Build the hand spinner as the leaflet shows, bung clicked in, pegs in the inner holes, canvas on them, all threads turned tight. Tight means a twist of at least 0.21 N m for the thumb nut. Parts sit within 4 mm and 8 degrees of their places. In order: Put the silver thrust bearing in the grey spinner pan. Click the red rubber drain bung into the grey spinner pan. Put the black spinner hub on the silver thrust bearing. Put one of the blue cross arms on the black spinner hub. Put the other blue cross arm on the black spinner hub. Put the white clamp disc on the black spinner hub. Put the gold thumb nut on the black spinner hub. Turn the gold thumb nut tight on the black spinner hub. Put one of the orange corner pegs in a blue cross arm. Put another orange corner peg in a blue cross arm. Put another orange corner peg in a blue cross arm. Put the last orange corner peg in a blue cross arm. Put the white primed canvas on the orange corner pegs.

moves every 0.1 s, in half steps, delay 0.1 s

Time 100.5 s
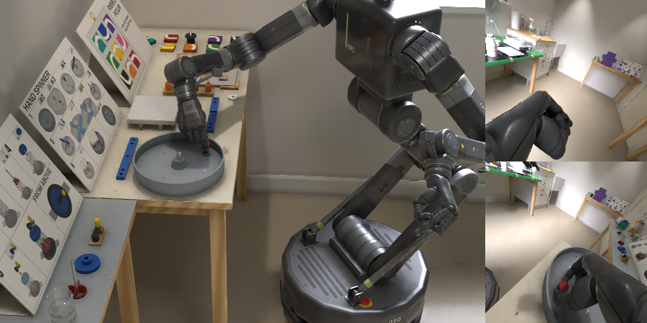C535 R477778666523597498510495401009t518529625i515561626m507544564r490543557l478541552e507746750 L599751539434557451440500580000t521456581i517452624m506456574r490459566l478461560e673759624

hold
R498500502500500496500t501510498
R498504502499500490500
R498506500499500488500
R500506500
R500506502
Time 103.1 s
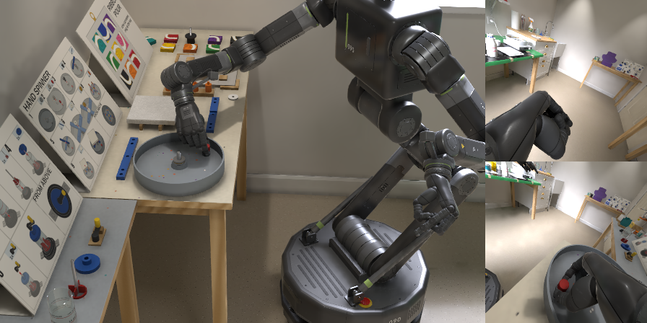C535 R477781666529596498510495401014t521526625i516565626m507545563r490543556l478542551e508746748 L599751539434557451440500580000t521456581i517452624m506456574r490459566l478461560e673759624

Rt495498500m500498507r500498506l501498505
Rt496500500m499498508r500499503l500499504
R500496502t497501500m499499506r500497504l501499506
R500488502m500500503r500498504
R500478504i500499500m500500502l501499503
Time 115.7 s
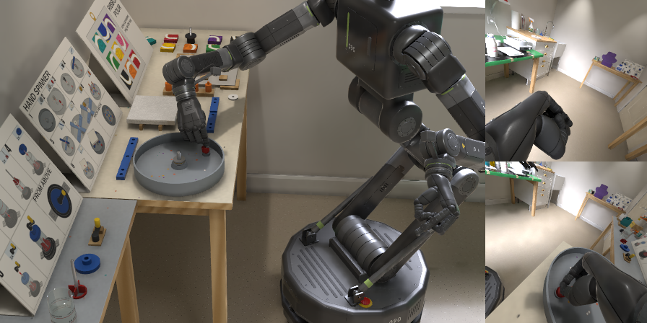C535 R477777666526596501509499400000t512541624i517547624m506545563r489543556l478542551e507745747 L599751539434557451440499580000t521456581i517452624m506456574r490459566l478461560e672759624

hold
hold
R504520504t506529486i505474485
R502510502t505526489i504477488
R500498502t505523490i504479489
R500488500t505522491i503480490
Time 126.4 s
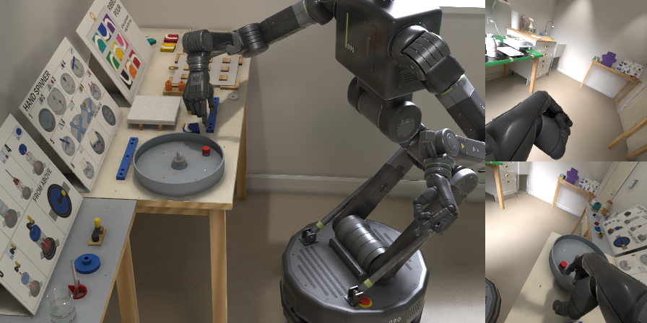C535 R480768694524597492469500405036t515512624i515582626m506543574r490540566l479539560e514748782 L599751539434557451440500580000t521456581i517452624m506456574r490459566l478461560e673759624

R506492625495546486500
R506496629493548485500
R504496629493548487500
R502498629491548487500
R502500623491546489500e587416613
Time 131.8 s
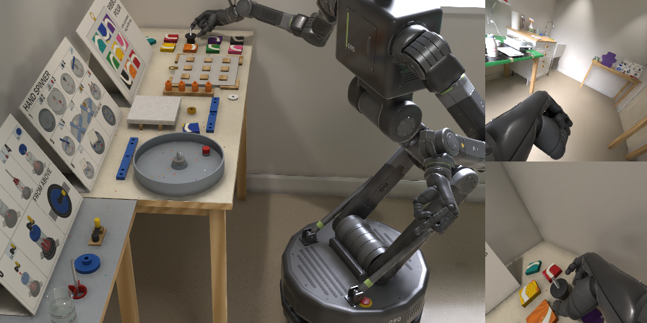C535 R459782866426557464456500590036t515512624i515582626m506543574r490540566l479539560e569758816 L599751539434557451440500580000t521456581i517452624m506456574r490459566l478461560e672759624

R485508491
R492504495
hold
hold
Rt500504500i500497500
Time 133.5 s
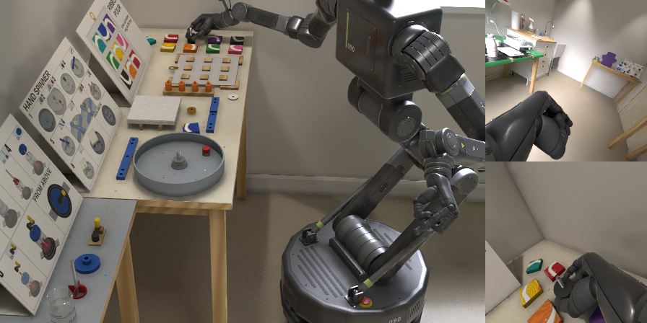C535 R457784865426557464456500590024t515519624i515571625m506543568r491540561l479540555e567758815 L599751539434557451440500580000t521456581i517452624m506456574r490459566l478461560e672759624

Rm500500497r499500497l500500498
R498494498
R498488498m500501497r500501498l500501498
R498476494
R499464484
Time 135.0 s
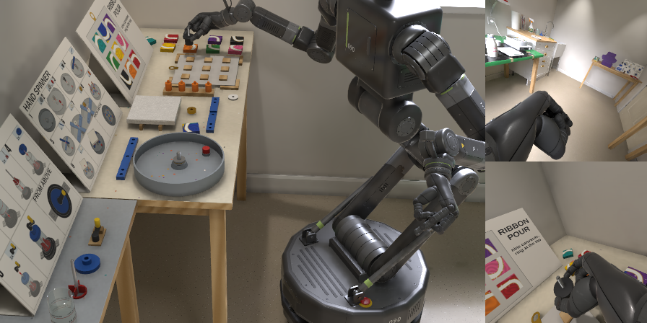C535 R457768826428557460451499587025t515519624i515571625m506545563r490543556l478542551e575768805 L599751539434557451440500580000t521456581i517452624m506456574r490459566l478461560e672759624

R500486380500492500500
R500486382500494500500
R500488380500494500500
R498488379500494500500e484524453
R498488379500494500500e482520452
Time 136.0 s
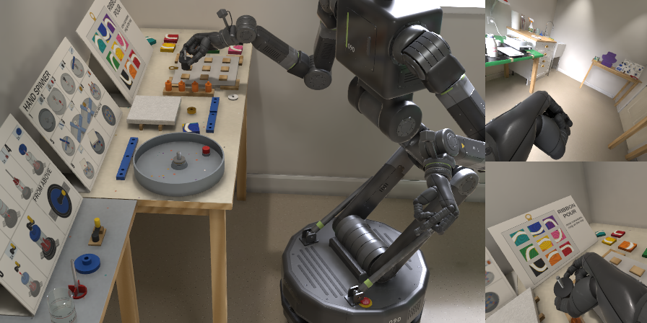C535 R458761767433558453443500582025t515519624i515571625m506545563r490543556l478542551e568780779 L599751539434557451440500580000t521456581i517452624m506456574r490459566l478461560e672759624

R498492379500494500500e471504466
R498492381500492500500e465496487
R497494383e461496481
R499494384500494500500e456494474
R500494380500494498500e450492470
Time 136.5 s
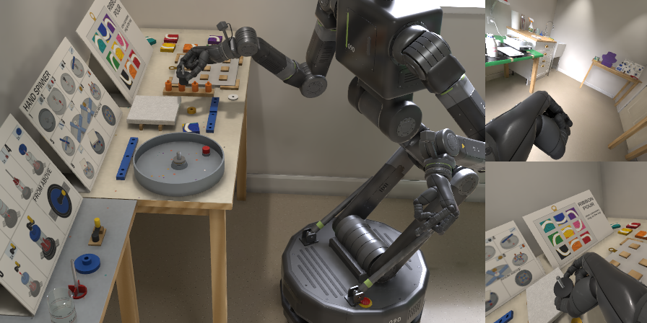C535 R458759737435557450439500579025t515519624i515571625m506545563r490543556l478542551e560781769 L599751539434557451440500580000t521456581i517452624m506456574r490459566l478461560e673759624

R498494379500492498500e444488473
R498496379498492500500t502518496e440484471
R497498383500494500500e443482465
R500498382500494500500e439478459
R500498382500494500500e437472455
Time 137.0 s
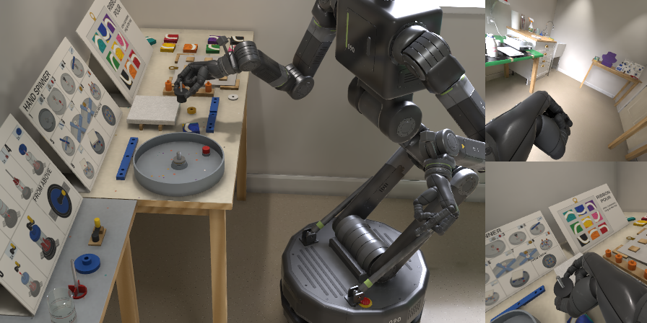C535 R458758704438557447435500576025t515519624i515571625m506545563r490543556l478542551e544777759 L599751539434557451440500580000t521456581i517452624m506456574r490459566l478461560e673759624

R500500382498494500500e433466458
R498500381498492498500e427456456
R497504385500492498500e440458447
R497506385e464468429
R499510392500494500500e486478421
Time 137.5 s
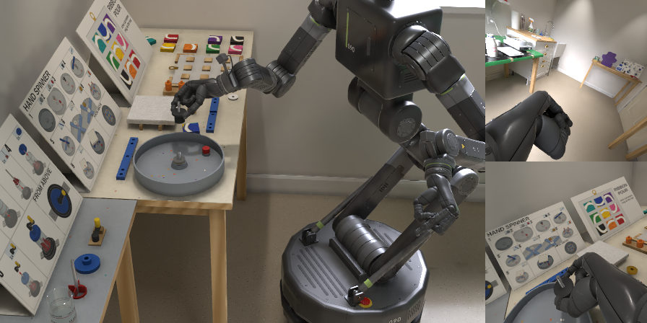C535 R459759674441557444431500573025t515519624i515571625m506545563r490543556l478542551e529768745 L599751539434557451440500580000t521456581i517452624m506456574r490459566l478461560e673759624

R500514404500494500500e498482428
R500520424e503486444
R500524448498496500500
R498522472
R499514490
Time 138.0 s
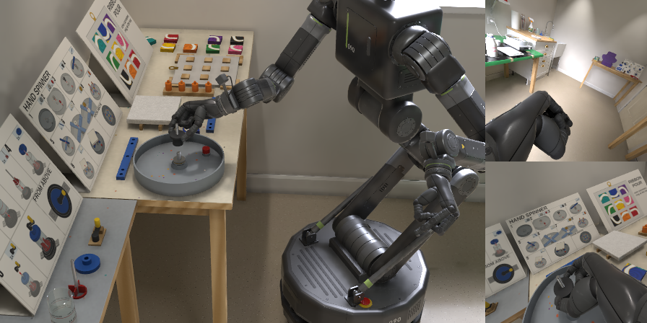C535 R459763654442557442429500570025t515519624i515571625m506545563r490543556l478542551e530766733 L599751539434557451440499580000t521456581i517452624m506456574r490459566l478461560e673759624

hold
hold
R500500502
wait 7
R498500504
R498500506
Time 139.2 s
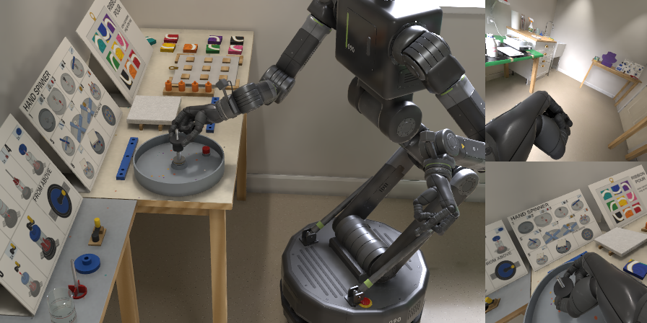C535 R459765653443557441428500570025t515519624i515571625m506545563r490543556l478542551e530766733 L599751539434557451440500580000t521456581i517452624m506456574r490459566l478461560e673759624

hold
hold
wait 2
R500504500
R500508500502500500500
R500510502
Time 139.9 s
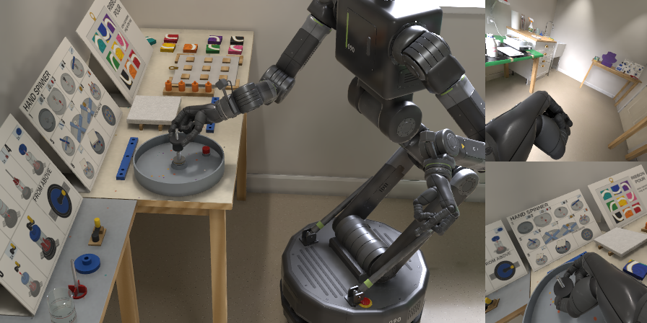C535 R459765654443557441428500570025t515519624i515571625m506545563r490543556l478542551e530766733 L599751539434557451440500580000t521456581i517452624m506456574r490459566l478461560e673759624

R500510502
R498510502
R498510502
R498510502
R500512502
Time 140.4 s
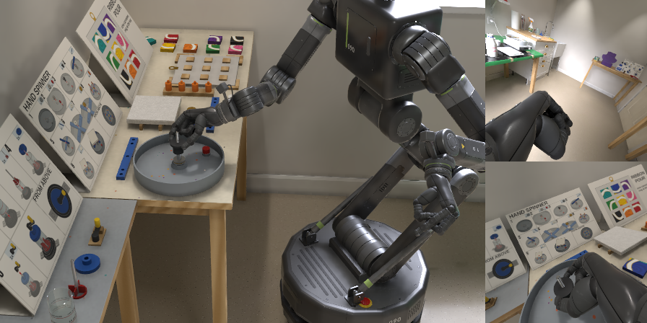C535 R459768654443557442428499570025t515519624i515571625m506545563r490543556l478542551e531767734 L599751539434557451440500580000t521456581i517452624m506456574r490459566l478461560e673759624

R500512502
R498510502
R498510502
R498510502
R500510502
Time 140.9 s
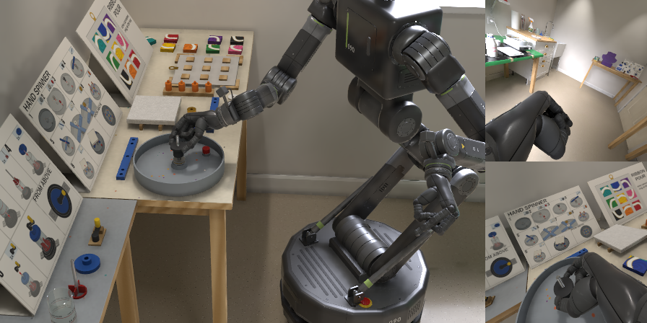C535 R459770654443557442428499570025t515519624i515571625m506545563r490543556l478542551e532767734 L599751539434557451440500580000t521456581i517452624m506456574r490459566l478461560e673759624

R498510500
R498510500
R498508500
R500504502
hold
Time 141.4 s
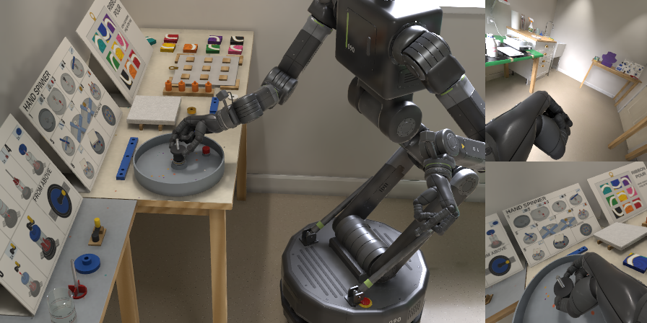C535 R459773654443557442428499570025t515519624i515571625m506545563r490543556l478542551e532768734 L599751539434557451440500580000t521456581i517452624m506456574r490459566l478461560e673759624

hold
R498500502
hold
Rt500509499i501491499
Rt499500500i500499500
Rt500499500i500501500
Rt500499500i500501500
Rt500498500i500502500
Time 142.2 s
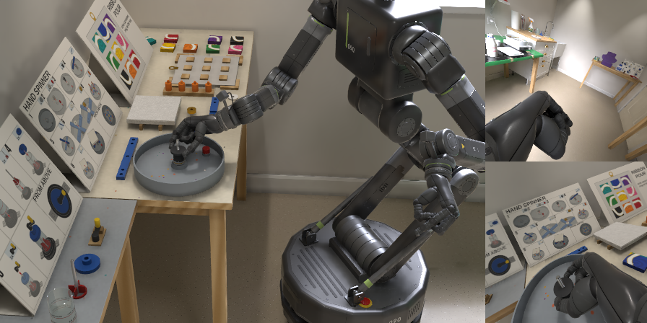C535 R459774654443557442428499570028t515517624i515573626m506545563r490543556l478542551e533768735 L599751539434557451440500580000t521456581i517452624m506456574r490459566l478461560e673759624

Rt500498500i500502500
Rt500494500i500507500m500499504r500498504l500499503
Rt500497500m500498507
Rm500498507r500498507l501498506
Rm500500506
Rm500500505r500500503l500500503
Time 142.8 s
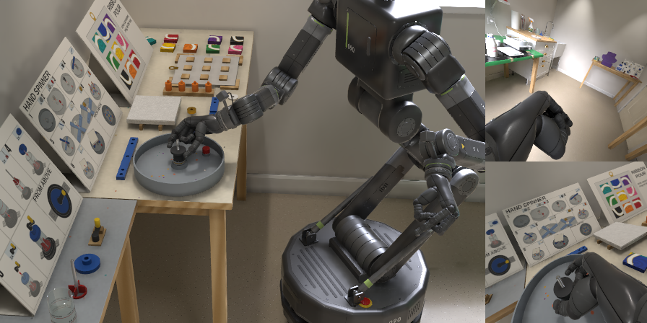C535 R459774654443557442428499570034t515513624i515580626m506543570r490541562l479540556e533768735 L599751539434557451440499580000t521456581i517452624m506456574r490459566l478461560e673759624

Rr500500502l500500502
Rr500500502
hold
Rr500500501l500500501
hold
R498494502
R498486502500500498500
R500478502
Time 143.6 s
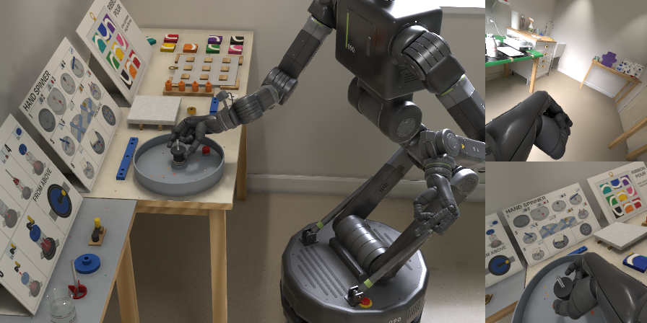C535 R459773654443558442428499570034t515513624i515580626m506543574r490541566l478539559e532768734 L599751539434557451440500580000t521456581i517452624m506456574r490459566l478461560e673759624

R502476506502498498500e488492503
R504476520506494496500
R507476537512492495500
R512486551515490493500
R513500557517488491500
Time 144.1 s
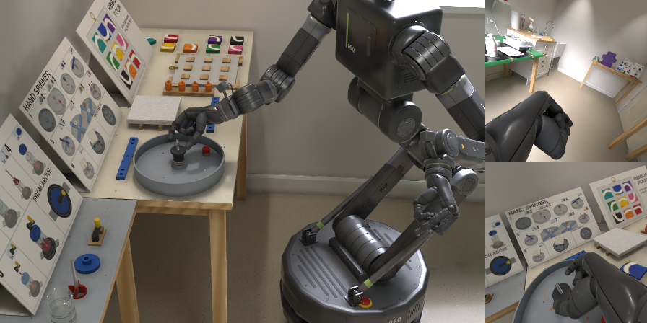C535 R460767659447562443426498567034t515513624i515580626m506543574r490541566l478539560e530768739 L599751539434557451440500580000t521456581i517452624m506456574r490459566l478461560e673759624

R514512555515488493500
R510516545513490493500
R508510531510494495500
R503500518506496496500
hold
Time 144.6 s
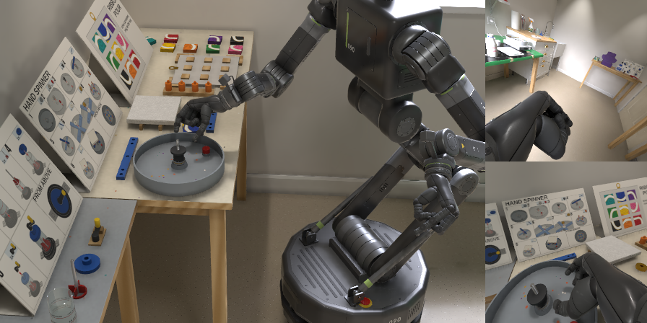C535 R464770670455571446420495560034t515513624i515580626m506543574r490541566l478539560e530769749 L599751539434557451440500580000t521456581i517452624m506456574r490459566l478461560e673759624

hold
hold
Rt500499500i500502500m500500501
Rt500494501i502508501m499501512
Rt500485501i505515501m499510532
Rt500480499i506520499m499538546
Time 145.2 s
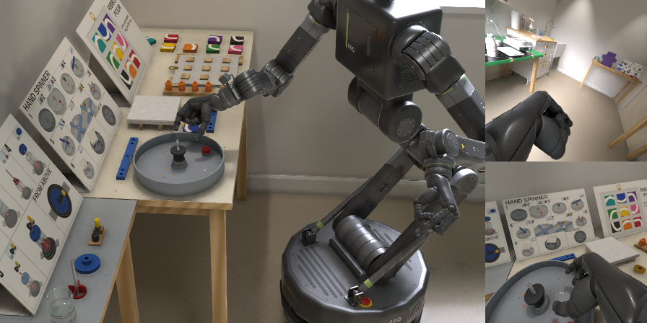C535 R464770670455572446420495560047t515505626i517590627m505544590r490541566l478539560e530769749 L599751539434557451440499580000t521456581i517452624m506456574r490459566l478461560e673759624

Rt500483497i506513498m501559535
Rt500490498i504508498m501544515
Rm501527502
hold
hold
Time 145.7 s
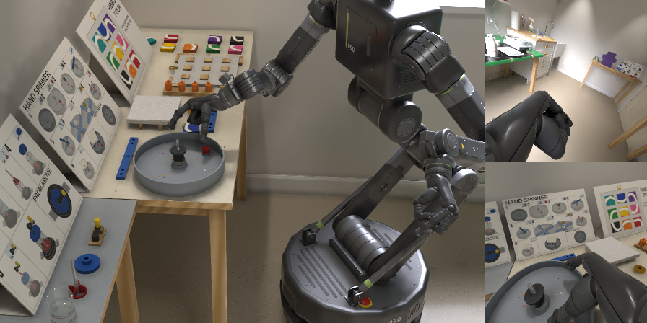C535 R464770670455572446420495560096t515488623i523605625m506605626r490541566l478539560e530769749 L599751539434557451440500580000t521456581i517452624m506456574r490459566l478461560e673759624

R497498510504498498500t500505501i500494501m500492499
R496496520506496498500t500510501i500488501m500488499
R497492536510492495500t500515501i500488500m500489499e485492533
R498492550515490493500t500513500i500490499m500489500e482490547
R500492570521486490500t500512500i500489500m500488500e481486563
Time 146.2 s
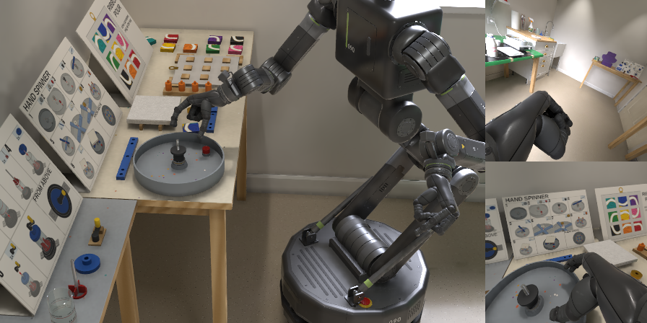C535 R464769676460576449417493556073t515503624i523590625m506592625r490541566l478539560e527768754 L599751539434557451440499580000t521456581i517452624m506456574r490459566l478461560e673759624

R505496585525482488500t500513500i500487500m500488500e486484575
R512498595529478486500t500513500i500487500m500488500e489480585
R518502598529478486500t500511500i500490500m500489500e493478590
R524504600531478484500t500502500i500495500m500495500
R526508596531478484500t500502500i500497500m500496500
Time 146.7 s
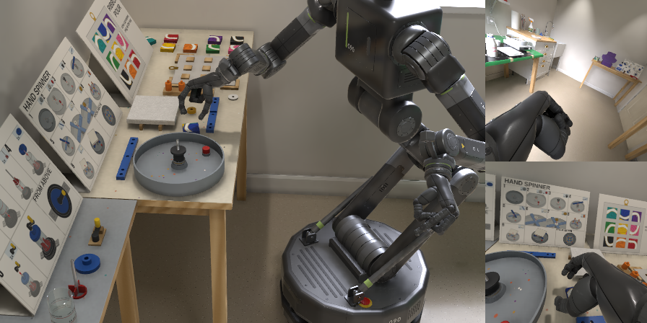C535 R467769697474589462409491540040t515519624i523574625m506574625r490541566l478539560e525764771 L599751539434557451440500580000t521456581i517452624m506456574r490459566l478461560e673759624

R528512595531478484500t500500499i500499500m500499500
R532516595531478484500t500507499i500497500m500497500r500500499l501500499
R535518591529478486500t500501500i501500500m501500500r500500501l501500500
R537520587529478486500t500506499i500497499m500497499r500500499l500500499e517456586
R536522577527480486500t500499500i500501500m500500501r500500501l500500501
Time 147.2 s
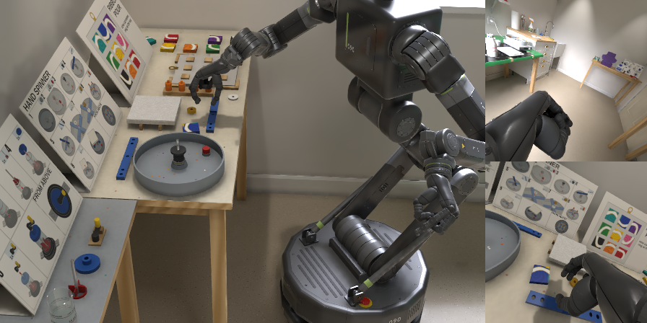C535 R476773721491598483402494520034t515522624i524571625m507572625r490540566l479539559e528757792 L599751539434557451440500580000t521456581i517452624m506456574r490459566l478461560e673759624

R531522567525482488500t500499501m500500501
R522520548519486491500
R517518534513490493500
R509512517506496495500
R501506508504498498500
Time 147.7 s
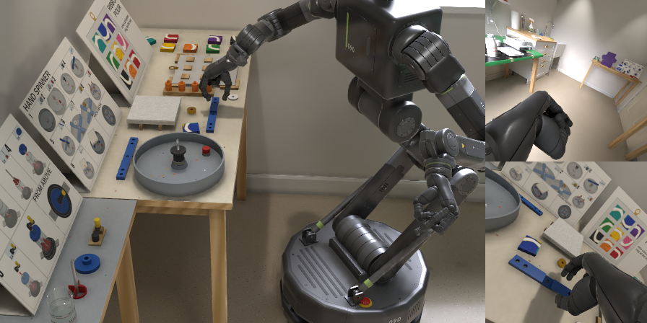C535 R484778735499600499400500507035t515522625i524572625m507572626r490541566l479539560e532749806 L599751539434557451440500580000t521456581i517452624m506456574r490459566l478461560e673759624

hold
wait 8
R498500498
hold
hold
hold
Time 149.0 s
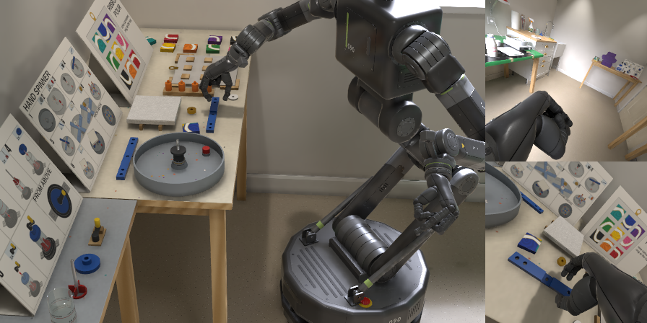C535 R484778735500600500400500507035t515522625i524572625m507572626r490541566l479539560e532748807 L599751539434557451440500580000t521456581i517452624m506456574r490459566l478461560e673759624

R496504502
R492508503
R486520505
R484532505
R488540503500502498500
R492540501
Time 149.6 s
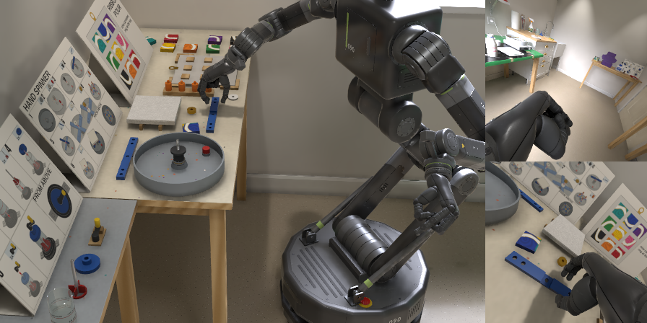C535 R482782736500600501400500507035t515522625i524572625m507572626r490541566l479539560e533749807 L599751539434557451440500580000t521456581i517452624m506456574r490459566l478461560e673759624

R494530500
R498520500
hold
R498504500
hold
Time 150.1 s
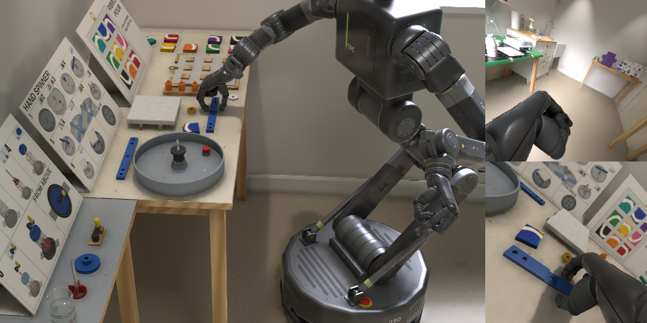C535 R481788736500600500400500508035t515522625i524572625m507572626r490541566l479539560e535750807 L599751539434557451440500580000t521456581i517452624m506456574r490459566l478461560e673759624

Rt500506500i500495500m500494500
R498500500i500489500
Rt500506499i500493500m500494499
Rt500506500i500495500m500494500
Rt500505499m500498499
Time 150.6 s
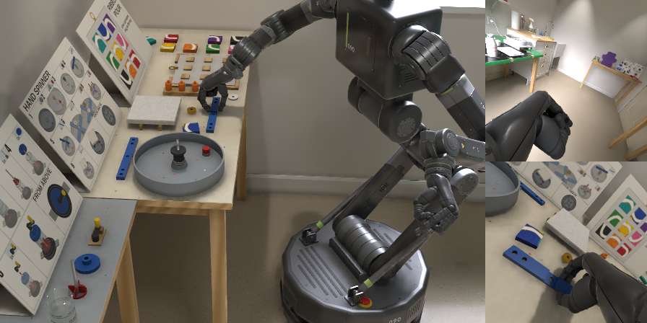C535 R481789736500600501400500508023t515527625i524564626m507565625r490541566l479539560e535751807 L599751539434557451440500580000t521456581i517452624m506456574r490459566l478461560e673759624

Rt501515496i499492498m499494498r500500498l500500498
Rt503525491i498487495m499490495r500500497
Rt503527489i498485494m499488494r500500497l501500497
Rt503528489i497484494m500486494r500500497
Rt503527490r500500497l501501497
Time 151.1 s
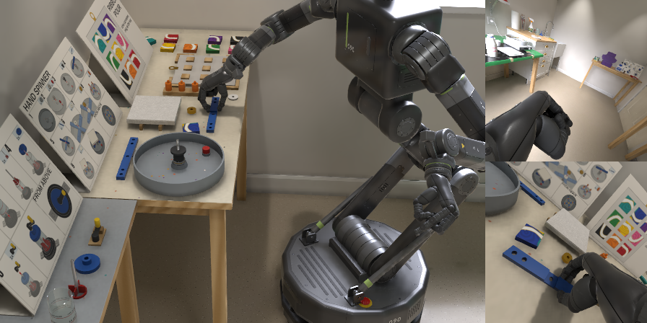C535 R481789736500600500400500508018t515530624i524563625m506563625r490540563l479539557e535751807 L599751539434557451440500580000t521456581i517452624m506456574r490459566l478461560e673759624

Rr500500497
Rr500500497l500500498
Rr500501497l500500498
R498498500
R498492500t503527490m498488495r500501498l500501498
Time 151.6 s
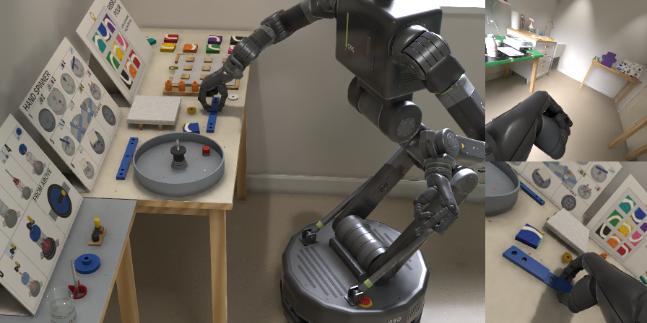C535 R481789736500600501400500508018t515529624i523563625m507563625r490541558l479540553e535750807 L599751539434557451440500580000t521456581i517452624m506456574r490459566l478461560e673759624

R498484500
R495474494500498500500
R493464485i499485495r499501499l500501499
R486452469500496500500
R482442454500494500500
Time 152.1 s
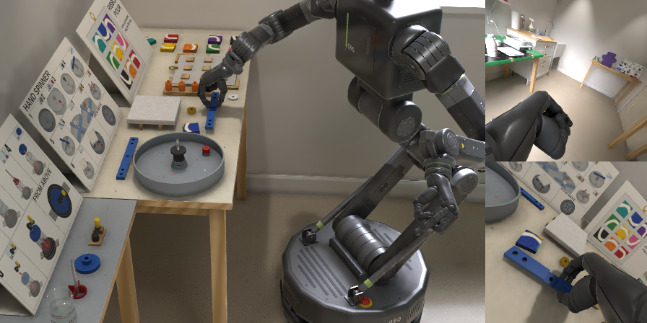C535 R480783734500600501400500507019t515529624i524563625m505563625r490542557l478541552e533750806 L599751539434557451440500580000t521456581i517452624m506456574r490459566l478461560e673759624

R473436434500492500500
R470436421500490500500
R467438411500490500500e435496406
R465442407500490500500t503526491m500488495r500501499e437488405
R464450405498492500500
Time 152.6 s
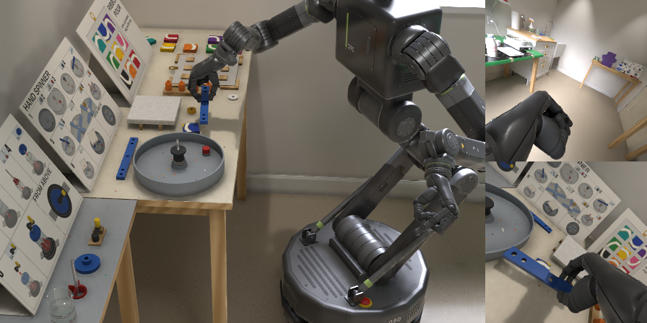C535 R474768716500600501400500499018t515529624i524562625m505563625r490542556l478542551e520751789 L599751539434557451440500580000t521456581i517452624m506456574r490459566l478461560e673759624

R462456401498490500500
R462464399498490500500t503525491i497486495m500489495
R462468397500490500500
R460476396500492500500t503524492m500489496
R460482396500492502500
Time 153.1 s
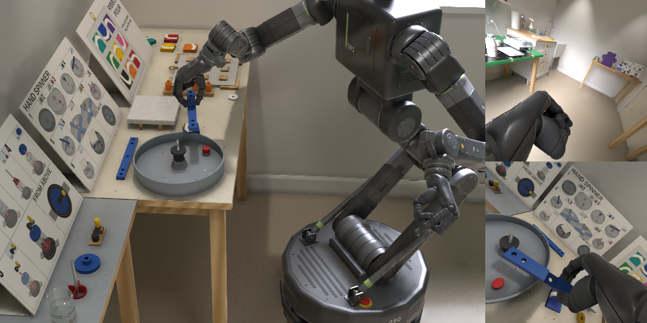C535 R465758691501600501400501491019t515529624i523562625m506563625r490543556l478542551e508747764 L599751539434557451440500580000t521456581i517452624m506456574r490459566l478461560e673759624

R460492396498490502500
R462500401498490502500
R465506411498492502500
R472512425498494502500i499487496m499490496
R478514444498496500500
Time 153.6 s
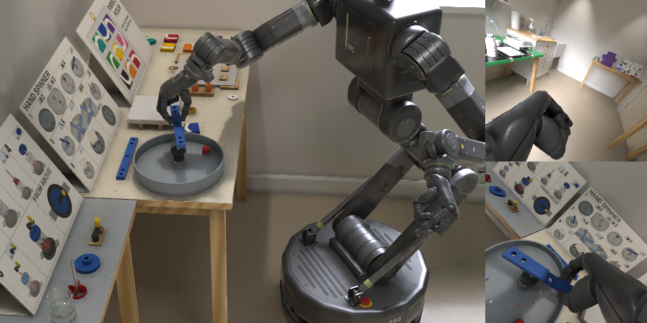C535 R456758667501600501401501484019t515529624i523562625m507563625r490543556l478542551e505740741 L599751539434557451440500580000t521456581i517452624m506456574r490459566l478461560e673759624

R485516463498496500500
R489510481t502522493i498488496
R496508494
Rt502521493m499491496
Ri498489496
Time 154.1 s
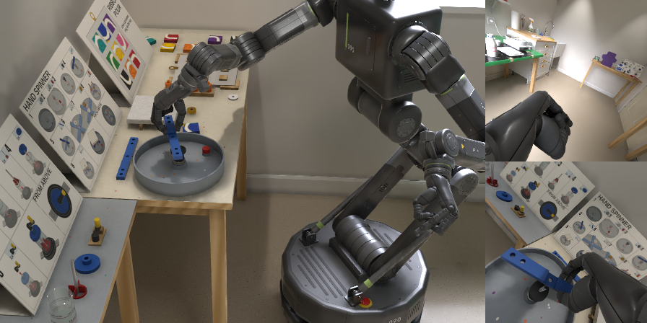C535 R453760659501600500402501482019t515529624i524562626m506563625r490543556l478542551e506738733 L599751539434557451440500580000t521456581i517452624m506456574r490459566l478461560e673759624

hold
hold
Rt503523492i497488496m500490496
hold
Rt503524492i498487496
hold
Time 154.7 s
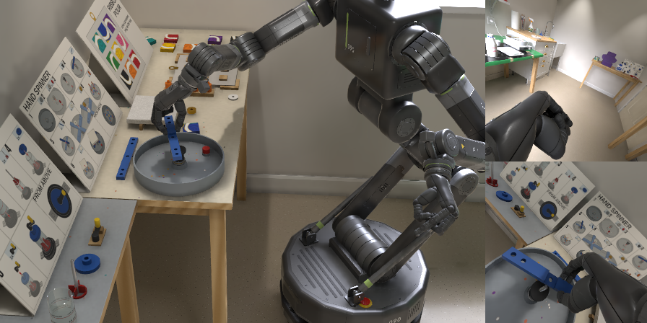C535 R453761659500600500402500482019t515529624i523562626m506563625r490543556l478542551e506738734 L599751539434557451440500580000t521456581i517452624m506456574r490459566l478461560e673759624

hold
hold
hold
R500496504t503522493
hold
hold
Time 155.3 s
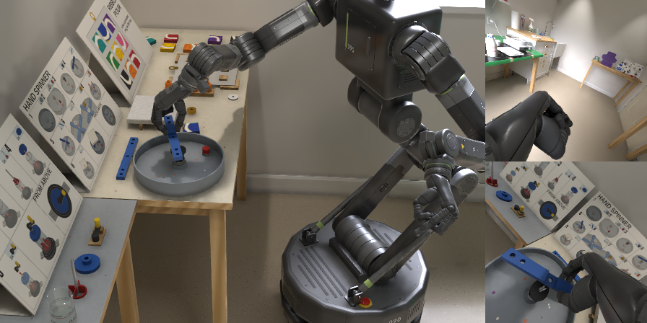C535 R453760660501600500402501482019t515529624i524562626m507563625r490543556l478542551e506738734 L599751539434557451440500580000t521456581i517452624m506456574r490459566l478461560e673759624

hold
R502498502
R508498505500502500500t503521494i498489496m499491497
R513498507500504500500e498500506
R517500507500504500500
R512502505500504500500
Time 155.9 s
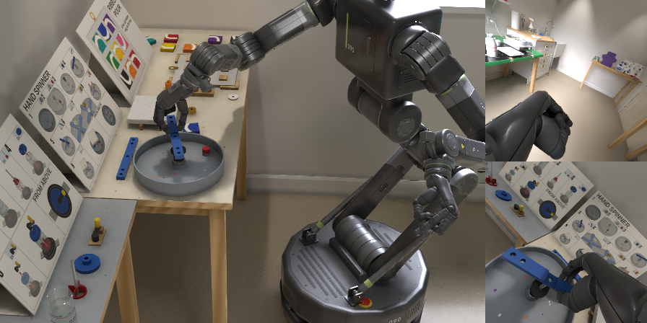C535 R455760660500600500401500483019t515529625i524562626m506563625r490543556l478542551e506738734 L599751539434557451440499580000t521456581i517452624m506456574r490459566l478461560e673759624

R508504503t503520493m500492496
R502502500500502500500t503519494
Rm500493497
Rt503521493m499492497
R500498502t503523493i498488496m499491497
